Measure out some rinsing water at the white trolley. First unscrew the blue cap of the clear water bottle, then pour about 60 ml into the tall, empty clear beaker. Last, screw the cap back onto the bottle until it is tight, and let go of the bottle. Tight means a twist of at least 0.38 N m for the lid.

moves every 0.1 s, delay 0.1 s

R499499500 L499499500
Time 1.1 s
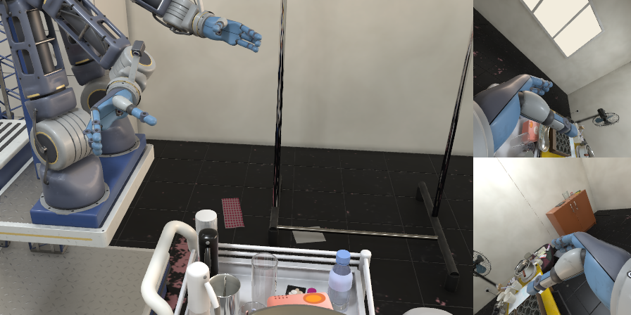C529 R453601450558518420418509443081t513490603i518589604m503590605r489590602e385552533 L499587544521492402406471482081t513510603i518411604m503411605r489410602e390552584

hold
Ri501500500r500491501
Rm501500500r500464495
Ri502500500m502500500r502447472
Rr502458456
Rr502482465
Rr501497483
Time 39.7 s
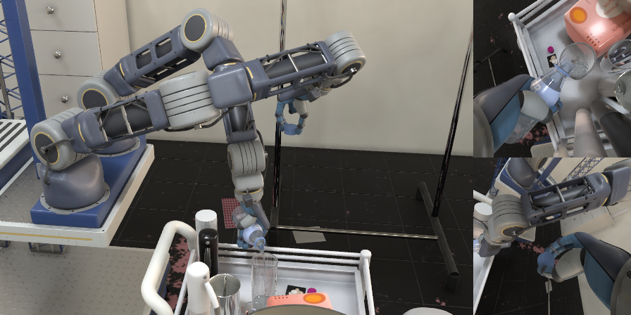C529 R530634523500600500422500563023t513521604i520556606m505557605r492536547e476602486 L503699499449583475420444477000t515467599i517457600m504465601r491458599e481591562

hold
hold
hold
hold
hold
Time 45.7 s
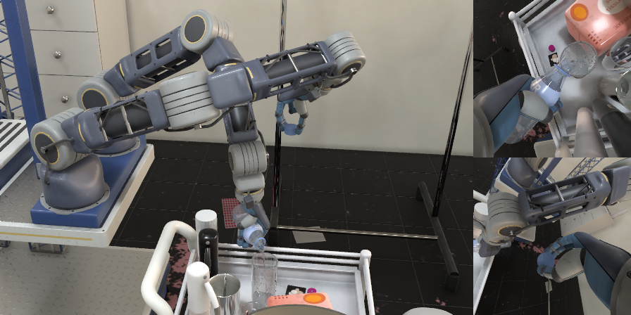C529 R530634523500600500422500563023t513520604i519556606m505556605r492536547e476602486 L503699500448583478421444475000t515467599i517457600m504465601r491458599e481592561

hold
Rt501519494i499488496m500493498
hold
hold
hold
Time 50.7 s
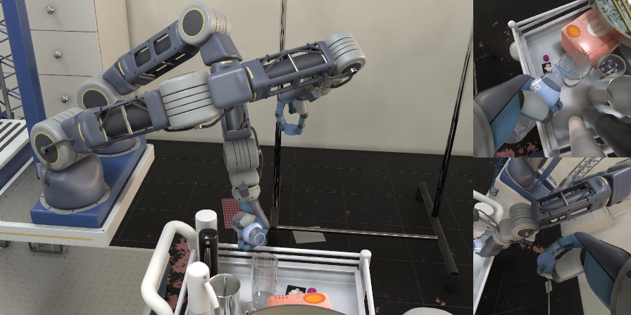C529 R530634523500600500422500563023t513520604i519556605m506556605r492536547e476602486 L503699498455579459417446488000t515467599i517457600m504465601r491458599e479588565

hold
hold
hold
hold
hold
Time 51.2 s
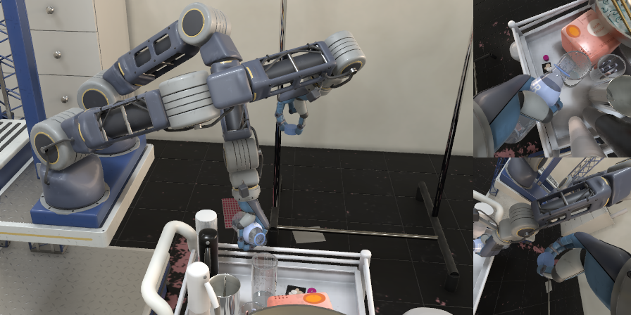C529 R530634523500600500422500563023t513520604i519556605m506556605r492536547e476602486 L503699498455579459417446488000t515467599i517457600m504465601r491458599e479588565

hold
hold
hold
hold
hold
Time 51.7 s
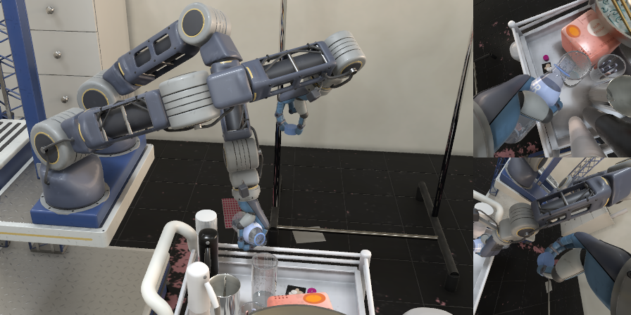C529 R530634523500600500422500563023t513520604i519556605m506556605r492536547e476602486 L503699498455579459417446488000t515467599i517457600m504465601r491458599e479588565

hold
hold
hold
hold
hold
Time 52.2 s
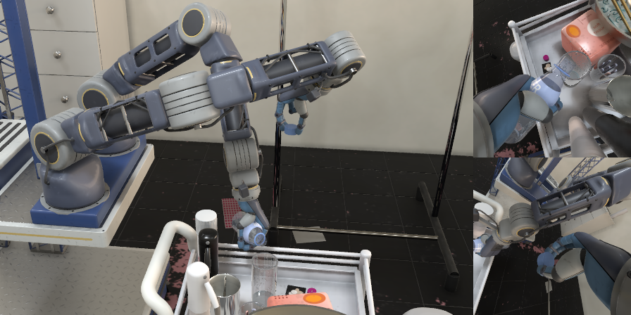C529 R530634523500600500422500563023t513520604i519556605m506556605r492536547e476602486 L503699498455579459417446488000t515467600i517457600m504465601r491458599e479588565

hold
hold
hold
hold
hold
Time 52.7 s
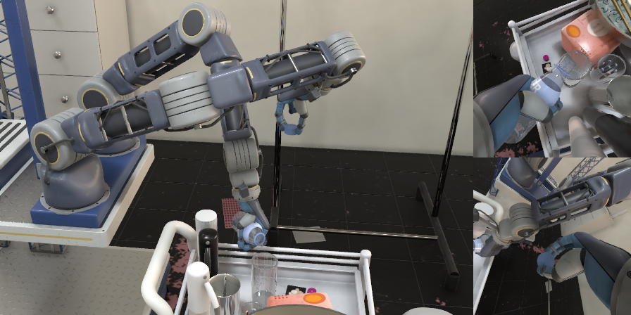C529 R530634523500600500422500563023t513520604i519556605m506556605r492536547e476602486 L503699498455579459417446488000t515467600i517457600m504465601r491458599e479588565

hold
hold
hold
Rt501519494i499489497m499492496
hold
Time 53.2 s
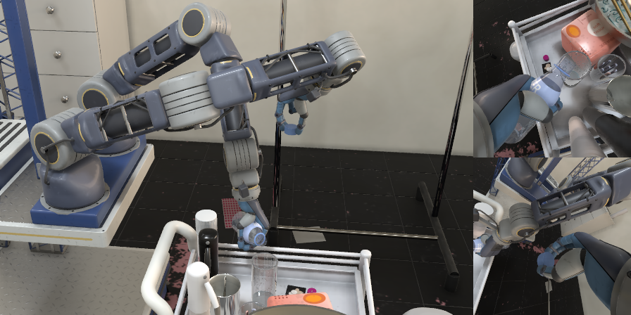C529 R530634523500600500422500563023t513520604i519556605m506556605r492536547e476602486 L503699498455579459417446488000t515467599i517457600m504465601r491458599e479588565

hold
hold
hold
hold
hold
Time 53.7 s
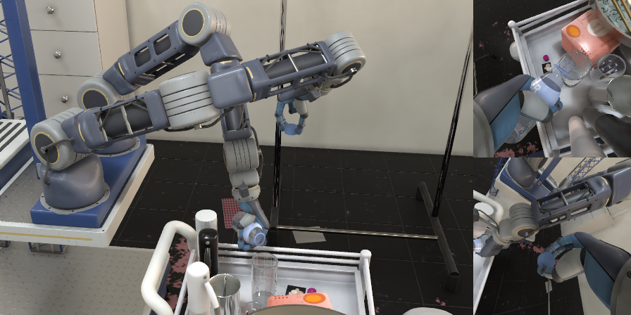C529 R530634523500600500422500563023t512520604i520556605m505556604r492536547e476602486 L503699498455579459417446488000t515467599i517457600m504465601r491458599e479588565

hold
hold
hold
hold
hold
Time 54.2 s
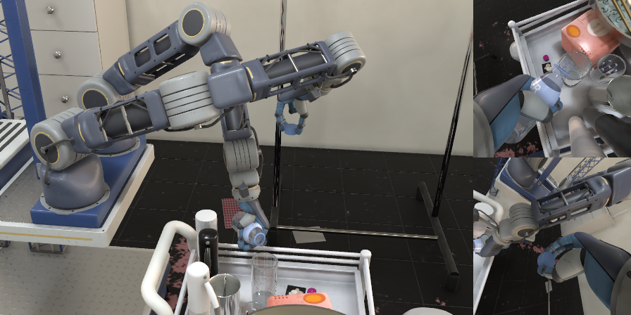C529 R530634523500600500422500563023t512520604i520556605m505556604r492536547e476602486 L503699498455579459417446488000t515467599i517457600m504465601r491458599e479588565

hold
hold
hold
hold
hold
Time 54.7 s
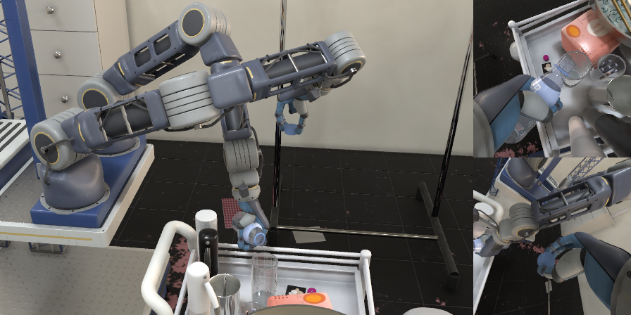C529 R530634523500600500422500563023t512520604i520556605m505556604r492536547e476602486 L503699498455579459417446488000t515467599i517457600m504465601r491458599e479588565

hold
hold
hold
hold
hold
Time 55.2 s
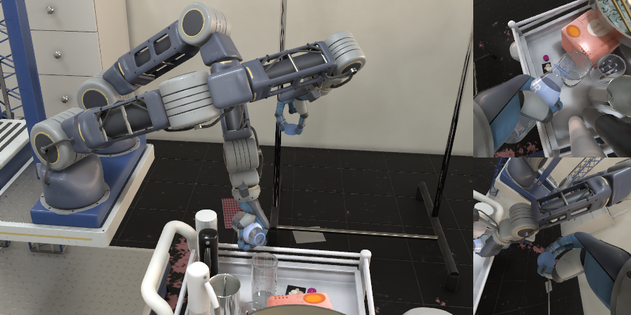C529 R530634523500600500422500563023t512520604i520556605m505556604r492536547e476602486 L503699498455579459417446488000t515467600i517457600m504465601r491458599e479588565

hold
hold
hold
hold
hold
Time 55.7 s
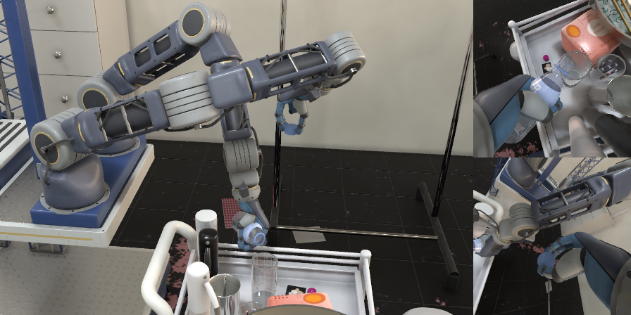C529 R530634523500600500422500563023t512520604i520556605m505556604r492536547e476602486 L503699498455579459417446488000t515467599i517457600m504465601r491458599e479588565

hold
hold
hold
Rt503519495m500492498 L500500501504500501500
L499500502508500502500
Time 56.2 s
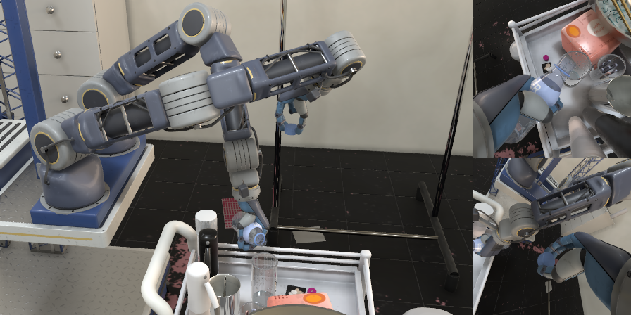C529 R530634523500600500422500563023t512520604i520556605m505556604r492536547e476602486 L503699498455579459417446488000t515467599i517457600m504465601r491458599e479588565

L499500502509500503500
L499499502509500503500e504507499
L499497502508500503500
L499497502508500502500
L499497501507500502500
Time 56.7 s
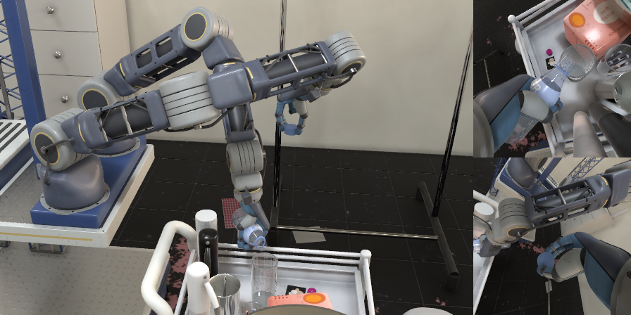C529 R530634523500600500422500563023t513520604i520556605m505556605r492536547e476602486 L503700499451582471419444480000t515467599i517457600m504465601r491458599e481591564

L499497501505500502500
L499497500504500501500
L499497500504500501500
hold
hold
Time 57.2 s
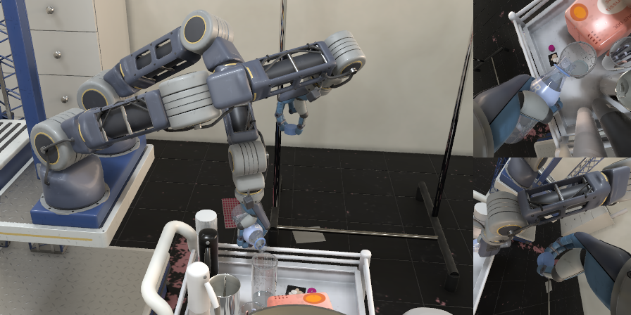C529 R530634523500600500422500563023t513520604i520556605m505556605r492536547e476602486 L503699500448583479421444474000t515467599i517457600m504465601r491458599e481592561

hold
hold
hold
hold
hold
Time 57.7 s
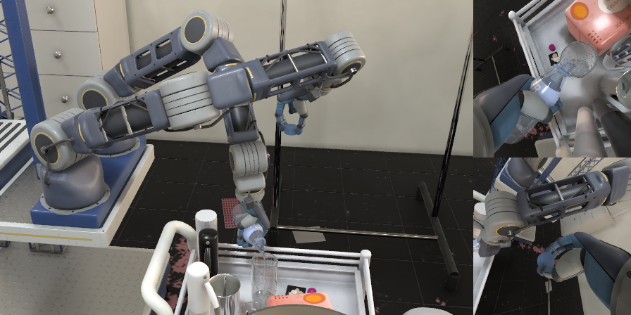C529 R530634523500600500422500563023t513520604i520556605m505556605r492536547e476602486 L503699500448583479421444474000t515467599i517457600m504465601r491458599e481592561

hold
hold
L500499500499500499500
L500500500496500498500
L500500500493500497500
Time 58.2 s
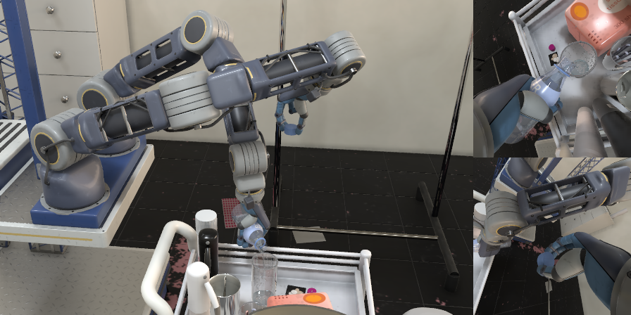C529 R530634523500600500422500563023t513520604i520556605m505556605r492536547e476602486 L503699500448583479421444474000t515467599i517457600m504465601r491458599e481592561

Rt501519494 L501500499489500496500
L500500497486500495500
L500498497484500495500
L501495497484500495500
L501492497484500495500
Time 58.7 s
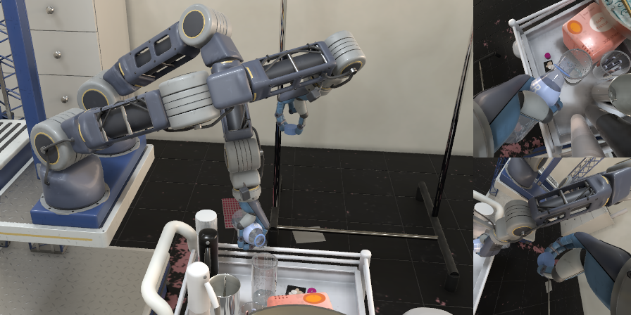C529 R530634523500600500422500563023t512521604i520556605m505556605r492536547e476602486 L504699498454580461417446486000t515467599i517457600m504465601r491458599e479588565

L500491497484500495500
L500489497484500495500
L500488496484500494500e480488477
L500486496484500494500e482491478
L500484496484500495500e489495488
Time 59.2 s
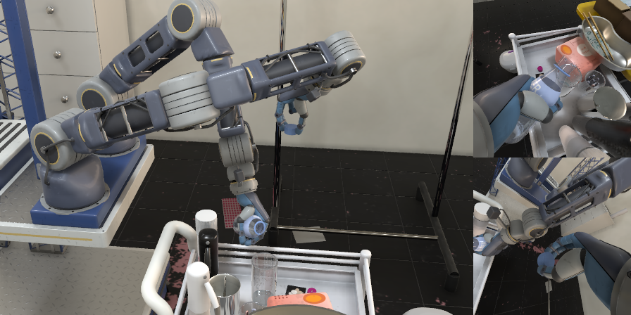C529 R530634523500600500422500563023t512521604i520556605m505556605r492536547e476602486 L504694495462569439412453502000t515467599i517457600m504465601r491458599e472582560

L501481497485500495500
L501478497485500495500
L501476498484500494500
L502476499484500494500
L504477503484501495500
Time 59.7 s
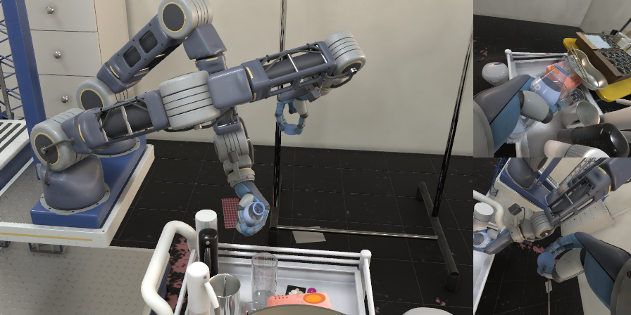C529 R530634523500600500422500563023t512521604i520556605m505556605r492536547e476603486 L505683493468552421408465514000t515467599i517457600m504465601r491458599e469579559

L506480507484501495500
R498500500 L509484512484502495500
R497500500 L512487517485503495500
R495500501 L514489522485503495500e519514518
R493500502 L516490525484503494500e520517518
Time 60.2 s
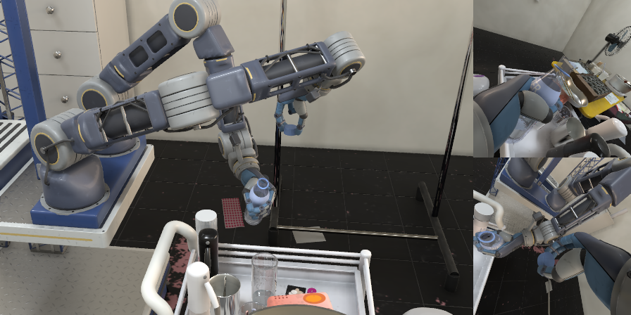C529 R529634523500600500422500563023t512521604i520556605m505556605r492536547e476602485 L510673497469529409405480525000t515467599i517457600m504465601r491458599e475582567

R491500501 L517491526484504494500
R491501501 L517491525485504495500
R492500501 L515488523486503496500
R492500501 L513485520488503496500
R494500501 L508483512493502497500
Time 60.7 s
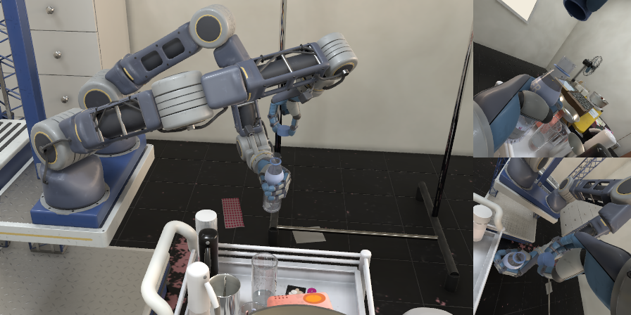C529 R526635523500600500422500563023t512521604i520556605m505556605r492536547e473601481 L519667511465506406406498535000t515467599i517457600m504465601r491458599e484591578

R496500501 L502482505
L499485501499500499500
L499490500
L500494500
hold
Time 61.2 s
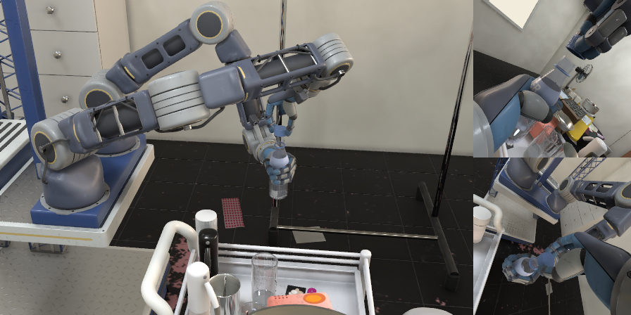C529 R524635523500600500422500563023t512521604i520556605m505556605r492536547e472600480 L521659514464501407407503536000t515467599i517457600m504465601r491458599e483589581

hold
hold
hold
hold
Rt503519494m500491496
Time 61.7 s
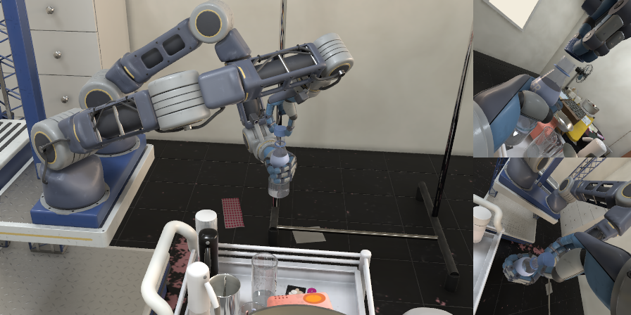C529 R524635523500600500422500563023t512521604i520556605m505556605r492536547e472600480 L521659514464501407407503536000t515467599i517457600m504465601r491458599e483589582

hold
hold
hold
L499499500
hold
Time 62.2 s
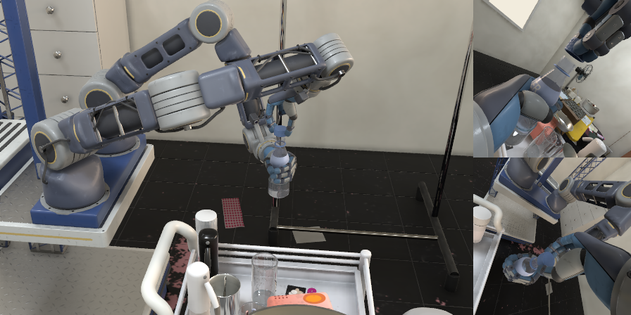C529 R524635523500600500422500563023t513520604i520556605m505556605r492536547e472600480 L521659514464501407407503536000t515467599i517457600m504465601r491458599e483589581

hold
hold
hold
hold
hold
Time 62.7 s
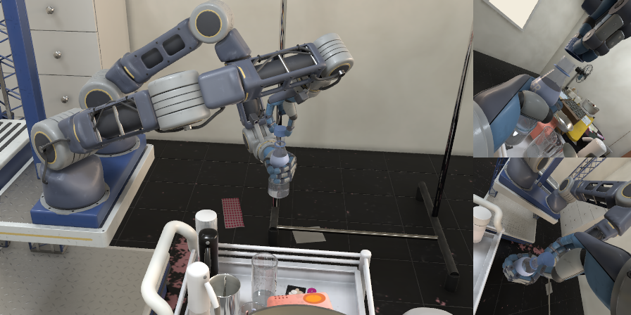C529 R524635523500600500422500563023t513520604i520556605m505556605r492536547e472600480 L521659514464501407407503536000t515467599i517457600m504465601r491458599e483589581

hold
hold
hold
hold
hold
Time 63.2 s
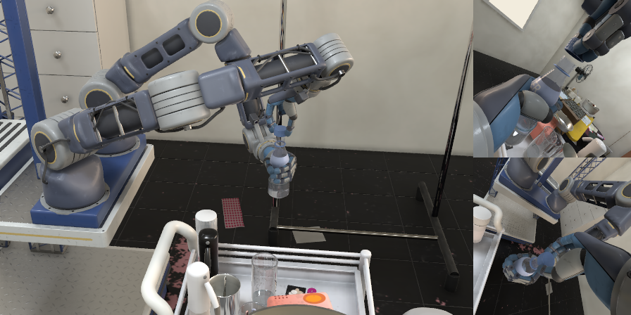C529 R524635523500600500422500563023t513520604i520556605m505556605r492536547e472600480 L521659514464501407407503536000t515467599i517457600m504465601r491458599e483589581

hold
hold
hold
Rt501519494m500492497
hold
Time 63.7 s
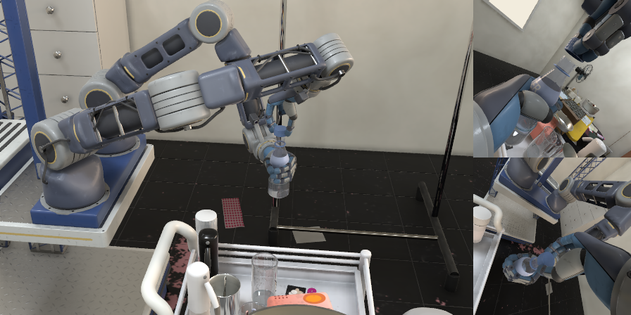C529 R524635523500600500422500563023t513520604i520556605m505556605r492536547e472600480 L521659514464501407407503536000t515467599i517457600m504465601r491458599e483589581

hold
hold
hold
hold
hold
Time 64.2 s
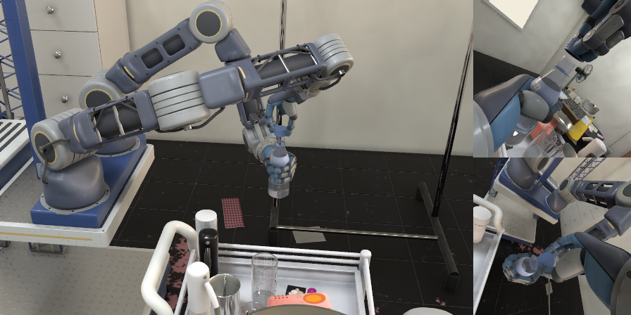C529 R524635523500600500422500563023t513520604i520556605m505556605r492536547e472600480 L521659514464501407407503536000t515467599i517457600m504465601r491458599e483589581

hold
hold
hold
hold
hold
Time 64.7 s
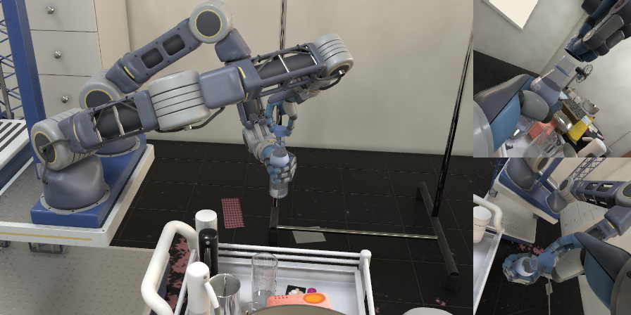C529 R524635523500600500422500563023t513520604i520556605m505556605r492536547e472600480 L521659514464501407407503536000t515467599i517457600m504465601r491458599e483589581

hold
hold
hold
hold
hold
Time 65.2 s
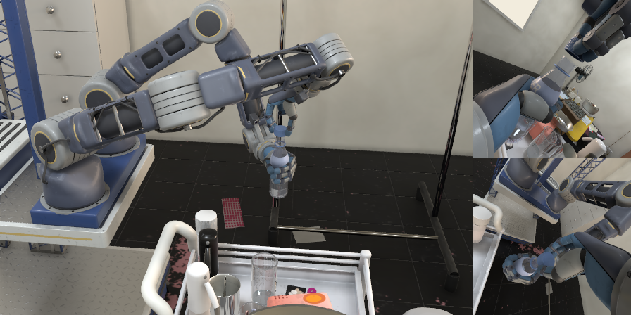C529 R524635523500600500422500563023t513520604i520556605m505556605r492536547e472600480 L521659514464501407407503536000t515467599i517457600m504465601r491458599e483589581

hold
hold
hold
hold
hold
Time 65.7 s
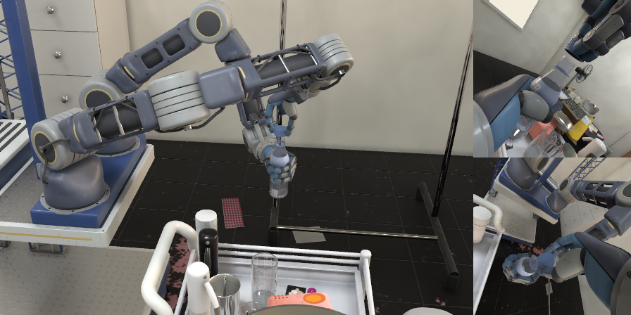C529 R524635523500600500422500563023t513520604i520556605m505556605r492536547e472600480 L521659514464501407407503536000t515467599i517457600m504465601r491458599e483589581

hold
hold
hold
hold
hold
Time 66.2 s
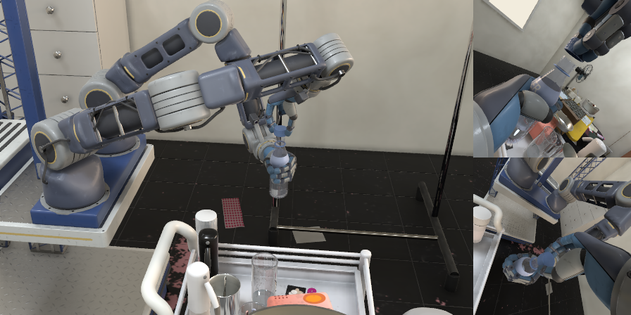C529 R524635523500600500422500563023t513520604i520556605m505556605r492536547e472600480 L521659514464501407407503536000t515467599i517457600m504465601r491458599e483589581

hold
hold
hold
hold
hold
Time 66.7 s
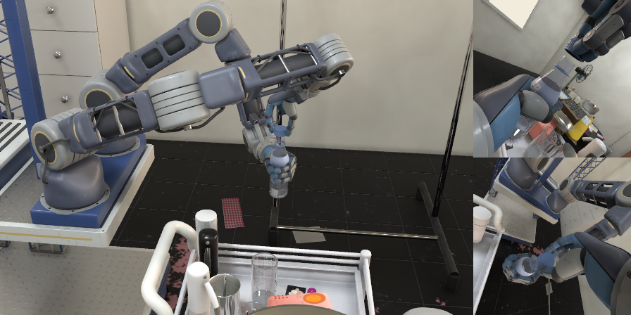C529 R524635523500600500422500563023t513520604i520556605m505556605r492536547e472600480 L521659514464501407407503536000t515467599i517457600m504465601r491458599e483589581

hold
hold
hold
hold
hold
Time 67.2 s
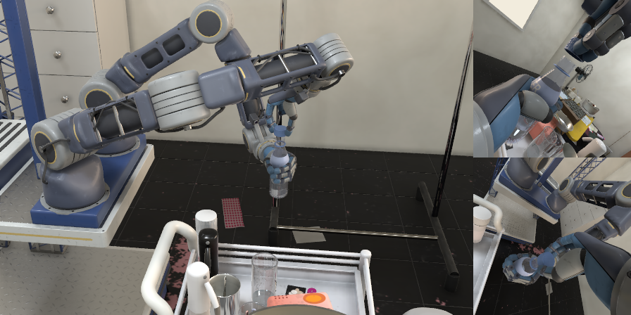C529 R524635523500600500422500563023t513520604i520556605m505556605r492536547e472600480 L521659514464501407407503536000t515467599i517457600m504465601r491458599e483589581

hold
hold
hold
hold
hold
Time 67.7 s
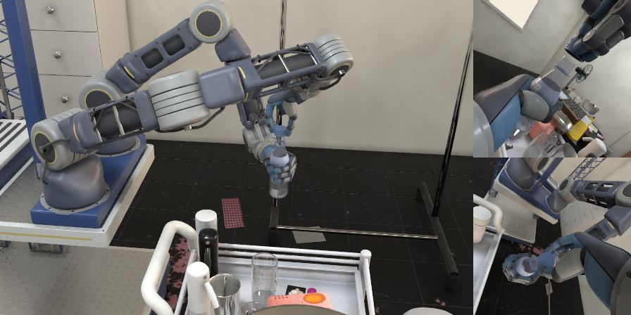C529 R524635523500600500422500563023t513520604i520556605m505556605r492536547e472600480 L521659514464501407407503536000t515467599i517457600m504465601r491458599e483589581

hold
hold
hold
hold
hold
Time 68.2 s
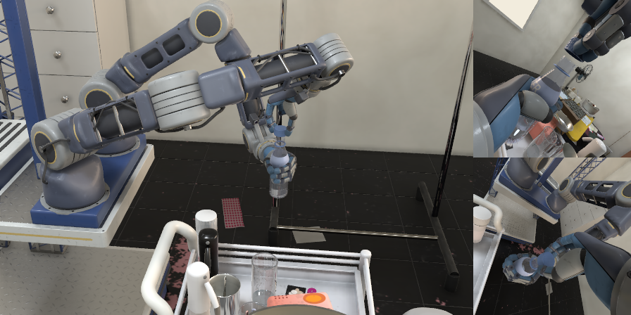C529 R524635523500600500422500563023t513520604i520556605m505556605r492536547e472600480 L521659514464501407407503536000t515467599i517457600m504465601r491458599e483589581

hold
hold
hold
hold
hold
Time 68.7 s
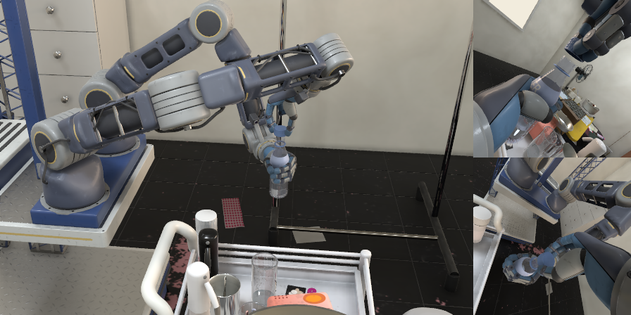C529 R524635523500600500422500563023t513520604i520556605m505556605r492536547e472600480 L521659514464501407407503536000t515467599i517457600m504465601r491458599e483589581

hold
hold
hold
hold
hold
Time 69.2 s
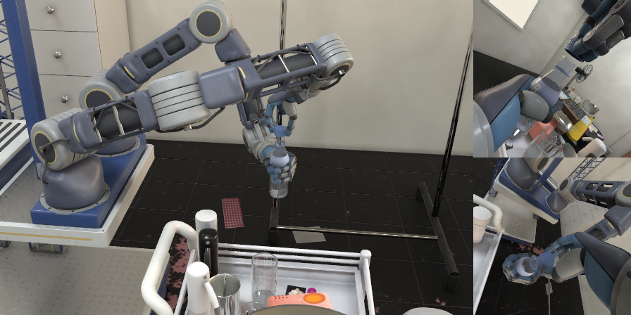C529 R524635523500600500422500563023t513520604i520556605m505556605r492536547e472600480 L521659514464501407407503536000t515467599i517457600m504465601r491458599e483589581

hold
hold
hold
hold
hold
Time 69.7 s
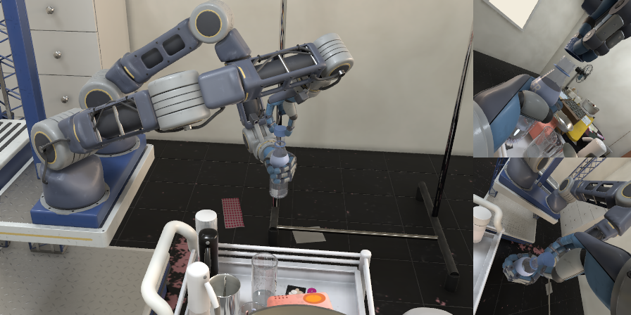C529 R524635523500600500422500563023t513520604i520556605m505556605r492536547e472600480 L521659514464501407407503536000t515467599i517457600m504465601r491458599e483589581

hold
hold
hold
hold
hold
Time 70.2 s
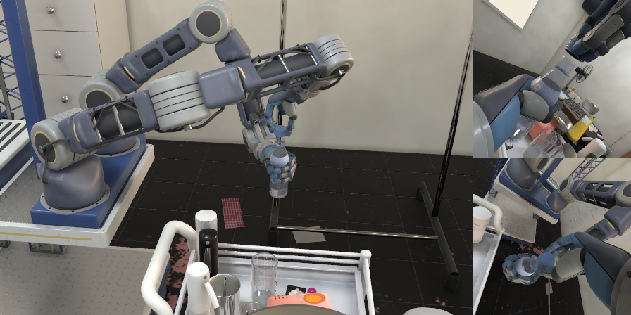C529 R524635523500600500422500563023t513520604i520556605m505556605r492536547e472600480 L521659514464501407407503536000t515467599i517457600m504465601r491458599e483589581

hold
hold
hold
hold
hold
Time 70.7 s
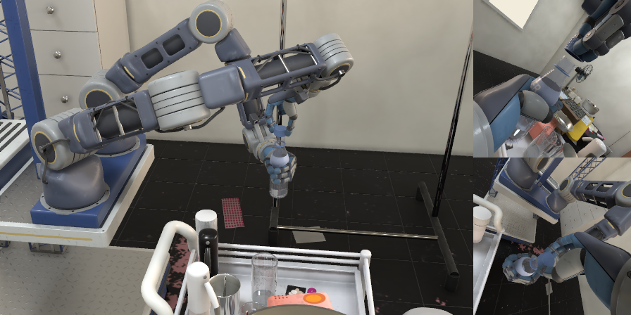C529 R524635523500600500422500563023t513520604i520556605m505556605r492536547e472600480 L521659514464501407407503536000t515467599i517457600m504465601r491458599e483589581

R499502500
R499505500
R499506500
R499506500
R499506500
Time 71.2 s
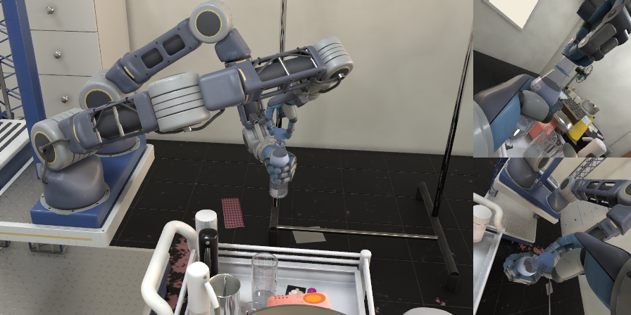C529 R524637523500600500422500563023t513520604i520556605m505556605r492536547e472601479 L521659514464501407407503536000t515467599i517457600m504465601r491458599e483589581

R499505500500504500500
R499503500500523500500
R499500500500543499500
R499499500500552499500
R499499500500554500500e457473475 L499499500
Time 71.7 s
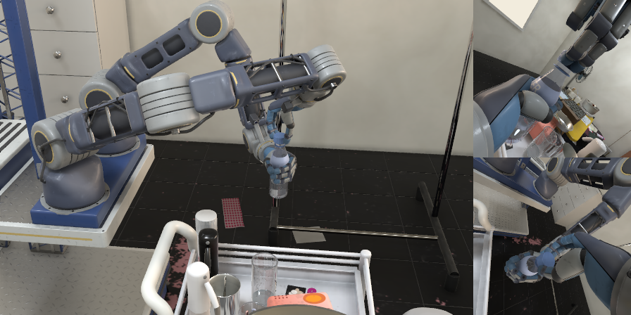C529 R524640523500600500447501585023t512520604i520556605m505556605r492536547e466598472 L521659514464500407407503536000t515467599i517457600m504465601r491458599e483589581

R500499500501555500500
R500499501501555499500
R499499501500555500500
R499499500500554500500 L499499501
R499500500500554500500
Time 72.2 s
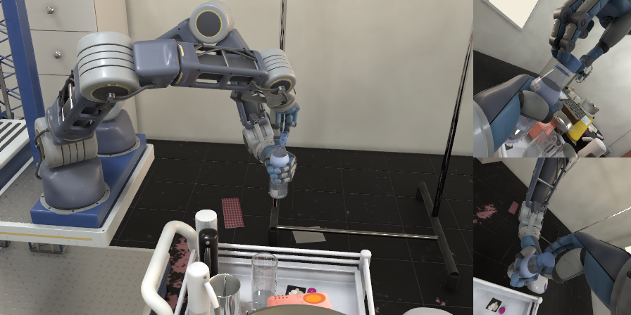C529 R524640523500600500545501589023t511520604i520555605m505556605r492536547e442577469 L521659514464500407407503536000t515467599i517457600m504465601r491458599e483589581

R499500501500553499500
R500499500500543499500
R500498500500533499500
R499499500500529500500t504520494i498490497e494489543
R498499501500528500500
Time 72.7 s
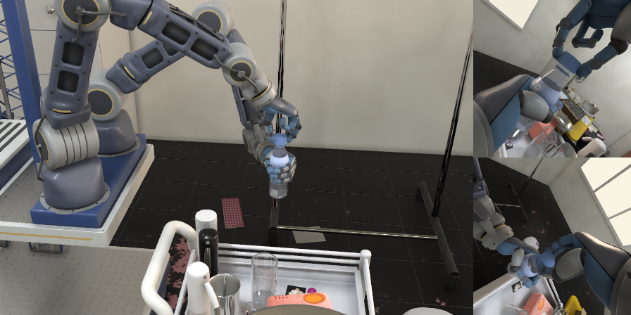C529 R524640523500600500597500524023t511520604i520555605m506556605r492536547e429556502 L521659514464500407407503536000t515467599i517457600m504465601r491458599e483589581

R499499501500528500500e499496529 L500499500
R499499501500528500500
R499499500500528500500
R499499500499531500500
R499499500499538501500 L499499500501500501500
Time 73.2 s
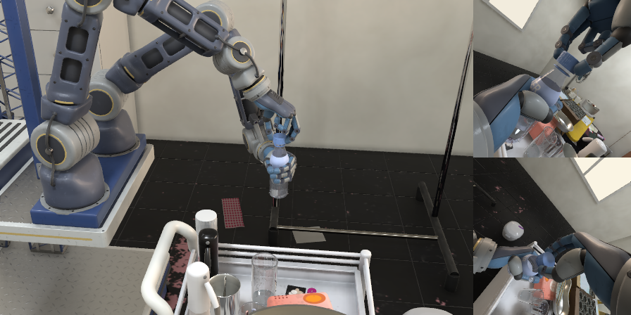C529 R524640523500600501596500473023t512520604i519556605m505556605r492536547e428554516 L521659514464501407407504536000t515467600i517458600m504465601r491458599e483589581

R500499500500545501500
R500500500500550500500
R499500501500553500500
R499499501500555500500
R499499501500555500500
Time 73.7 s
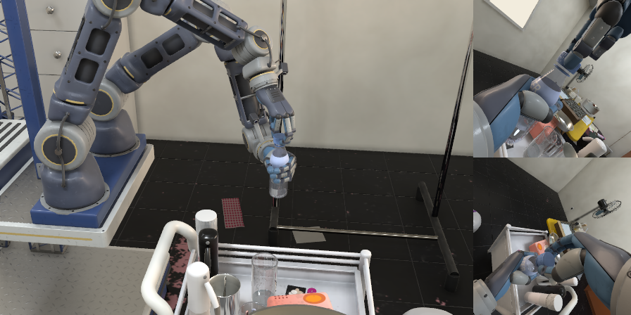C529 R524640523500600500543500410023t512521604i519556605m505556605r492536547e440558524 L521659514464501407407503536000t515467599i517458600m504465601r491458599e483588581

R499500501500554500500
R499500501500552501500
R499499501500534501500t505519494
hold
R498499500500502500500
